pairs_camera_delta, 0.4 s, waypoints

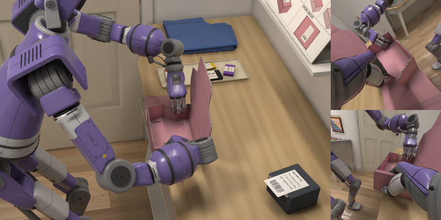R -1 163 1821, -49 62 61, -10 -73 67, 3, tips 15 41 123, 21 59 124, 3 59 124, -13 58 122. L 30 -3 1990, 1 79 61, -17 -60 78, 0, tips 15 -43 122, 16 -55 124, 4 -56 124, -13 -56 122. Base. Camera 2023, 0 -79 -61

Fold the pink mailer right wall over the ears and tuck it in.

R: position x=-5 y=+7 z=+4 rotation rx=-1.5 ry=-2.1 rz=+2.1 grip=-3 thumb thumb_x=+5 thumb_y=+34 thumb_z=-20 index index_x=-1 index_y=-18 index_z=-8 middle middle_x=+1 middle_y=-10 middle_z=-5 ring ring_x=+1 ring_y=-6 ring_z=-2 | L: position x=-6 y=+9 z=+8 rotation rx=+1.5 ry=+4.8 rz=-6.6 thumb thumb_x=+5 thumb_y=-30 thumb_z=-18 index index_x=+4 index_y=+19 index_z=-9 middle middle_x=+1 middle_y=+9 middle_z=-5 ring ring_x=+1 ring_y=+7 ring_z=-3 | base forward=+0 left=+0 turn_left=+0.0
